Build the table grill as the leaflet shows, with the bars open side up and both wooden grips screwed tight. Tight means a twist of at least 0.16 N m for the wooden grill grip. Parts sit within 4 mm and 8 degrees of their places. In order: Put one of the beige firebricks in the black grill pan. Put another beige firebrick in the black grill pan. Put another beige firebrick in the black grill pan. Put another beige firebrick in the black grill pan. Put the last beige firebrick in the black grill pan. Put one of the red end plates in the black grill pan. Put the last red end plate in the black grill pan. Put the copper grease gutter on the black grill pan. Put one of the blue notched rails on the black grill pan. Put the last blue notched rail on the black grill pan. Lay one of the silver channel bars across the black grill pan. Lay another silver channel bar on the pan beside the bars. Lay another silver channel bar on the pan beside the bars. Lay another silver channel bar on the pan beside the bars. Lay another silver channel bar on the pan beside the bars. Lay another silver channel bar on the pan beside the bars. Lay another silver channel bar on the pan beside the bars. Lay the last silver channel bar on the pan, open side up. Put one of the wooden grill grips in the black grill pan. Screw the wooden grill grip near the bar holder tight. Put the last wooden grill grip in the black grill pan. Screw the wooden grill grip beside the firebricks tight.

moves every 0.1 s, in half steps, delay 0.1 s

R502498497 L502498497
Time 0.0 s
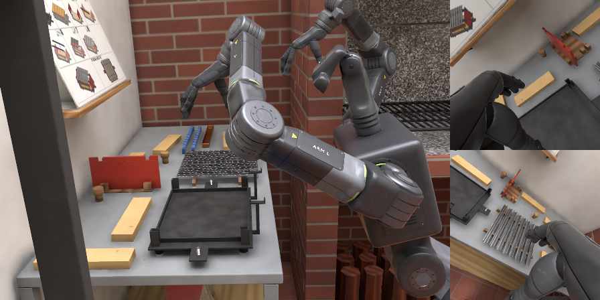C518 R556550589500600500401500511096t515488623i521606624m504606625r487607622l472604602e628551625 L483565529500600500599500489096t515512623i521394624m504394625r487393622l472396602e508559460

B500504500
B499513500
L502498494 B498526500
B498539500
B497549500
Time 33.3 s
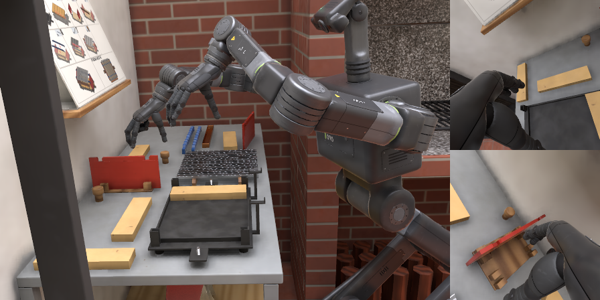C518 R429600589499600501407499462092t515493624i524601626m506600625r490540566l478539560e507562653 L474565517500600500596500529096t515512623i521394624m504394625r487393622l472396602e531546458

R437534607500528500500
R443542609500522500500
R448546609499518502500e503516507
R452546609499516502500e502514504
R459542614502518501500
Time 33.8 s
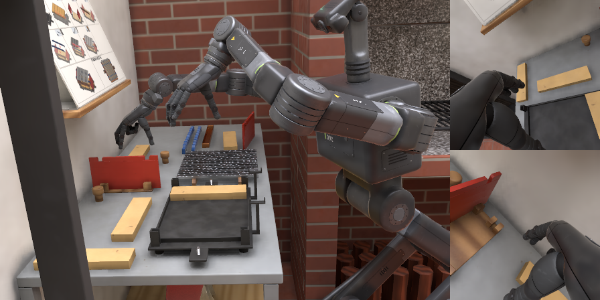C518 R412611619500600500401500484092t515494624i524601626m506600625r490540566l478539560e508567655 L474565517500600500596500529096t515512623i521394624m504394625r487393622l472396602e531547458

R467538616502520501500
R479536617500520500500
R484534615499520502500
R490532595499518502500
R494530570502514501500
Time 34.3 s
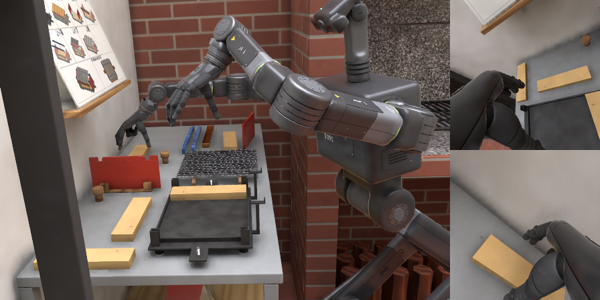C518 R406620645500600500400500499092t515493624i524601626m506600625r490540566l478539560e508571655 L474565517500600500596500529096t515512623i521394624m504394625r487393622l472396602e531547458

R497524538
R501516517
R502506504
hold
hold
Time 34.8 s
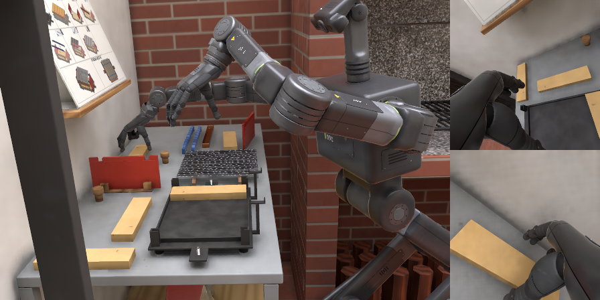C518 R405625652500600501400500504092t515493624i524601626m506600625r490540566l478539560e507573654 L474565517500600500596500529096t515512623i521394624m504394625r487393622l472396602e531547458

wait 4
R504496498
hold
R504496498
hold
hold
R503506499t500505500i500496500m500494500
R503518499497502501500t500511500i500490500m500489500
R503524499t500511500i500490499m500488500e493504496
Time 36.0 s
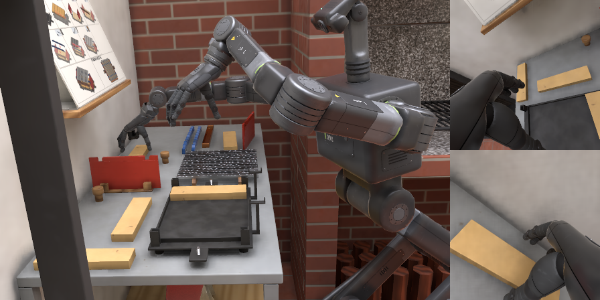C518 R405626652500600501400500504089t515495625i524599626m506599625r490540566l478539560e508573655 L474565517500600500596500529096t515512623i521394624m504394625r487393622l472396602e531547458

R503524499t500510499i500491499m500488500
R503512499t500511500i500490500m500488500
Rt500512500i500487500m500488500
Rt500511500i500488500m500490500
Rt500503500i500499500m500498500
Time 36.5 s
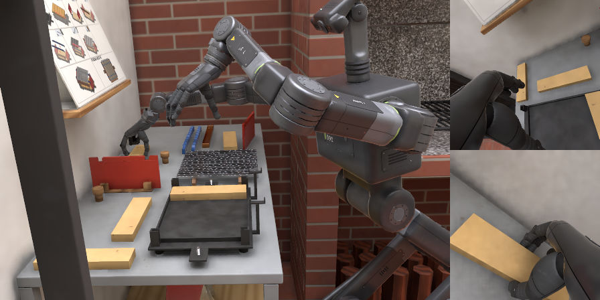C518 R405631652500600499400500505053t515512625i524580626m506580626r490540566l478539560e507574654 L474565517500600500596500529096t515512623i521394624m504394625r487393622l472396602e531547458

Rt501517497i499495499m500492497r500500498l501501498
Rt502530493i499489498m500486495r500500497
Rt502533492i499486498m499483495r500500497l501500497
Rt503535491i499482497m499480495r500500497l501500497
Rr500500497
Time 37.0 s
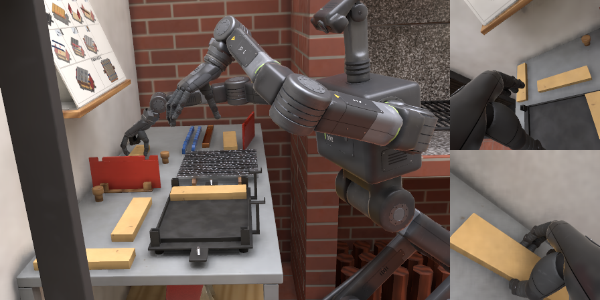C518 R405631652500600499400500504050t515515624i524580625m506579625r490540562l479539557e507574654 L474565517500600500596500529096t515512623i521394624m504394625r487393622l472396602e531547458

Rr500500497l500500498
Ri498483497r500500497l500500498
hold
Rr500501498l500501498
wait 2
R504488498r499501499l500501498
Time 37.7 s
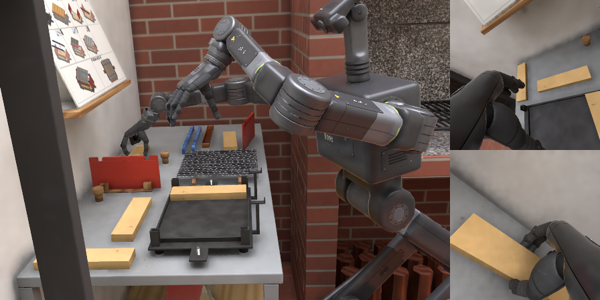C518 R405631652500600499400500504050t515514624i524579625m506579625r490541558l479541553e507574654 L474565517500600500596500529096t515512623i521394624m504394625r487393622l472396602e531547458

R504474493500496500500
R507448485501484498500
R513422475500472496500t502535490r500501499
R519394462502456494500
R523378453501442491500
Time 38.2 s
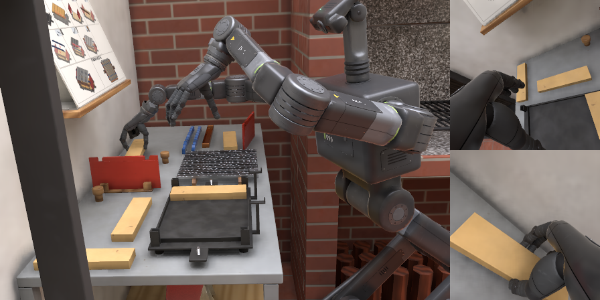C518 R407622649502600500400502491050t516514624i523579625m506579625r490542556l478541551e508572655 L474565517500600500596500529096t515512623i521394624m504394625r487393622l472396602e531547458

R525370445501434491500
R528378440502434489500
R533396429503442492500
R538416413503454495500e489462476 Le496500502
R545448398502470497500e505478503
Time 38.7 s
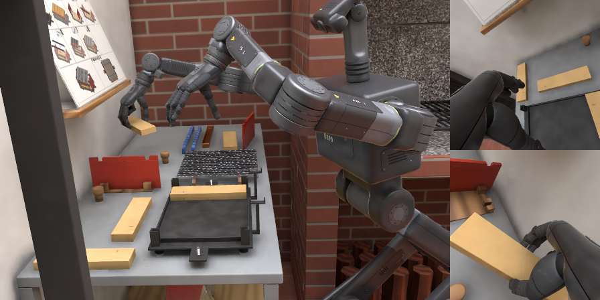C518 R413594635508600505418509444050t516514624i523579625m506579626r490542556l478541551e503563648 L474565517500600500596500529096t515512623i521394624m504394625r487393622l472396602e531547458

R549472384502482497500e511490512
R552494377502490497500
R551498371
R553502370498496499500
R557502373498494499500t501535491m500480494r500501499e492496490
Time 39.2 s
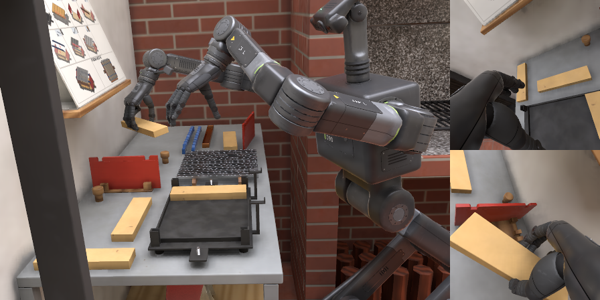C518 R426591603509599508426512434050t516514624i523579625m506579626r490542556l478541551e505561650 L474565517500600500596500529096t515512623i521394624m504394625r487393622l472396602e531547458

R560502375501488498500e491494485
R565502378501482498500e485496479
R571506379502474497500e479498470
R576506383502468497500e478498467
R580506385505464496500e477496462
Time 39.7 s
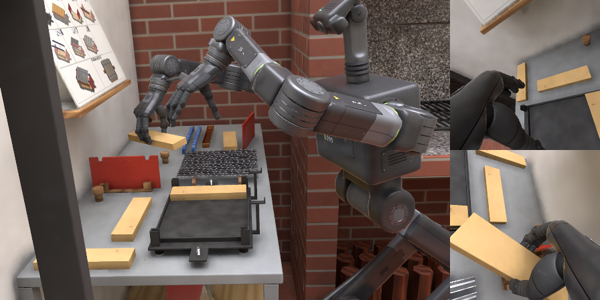C518 R442594573509599511439514422050t515514624i524579625m507579625r490543556l478541551e501559644 L474565517500600500596500529096t515512623i521394624m504394625r487393622l472396602e531547458

R580508388505464496500e472494451
R579508386505464496500e470492443
R580508385504464498500e468494435
R579516389504462498500e471498434
R579528396504462498500e471504430
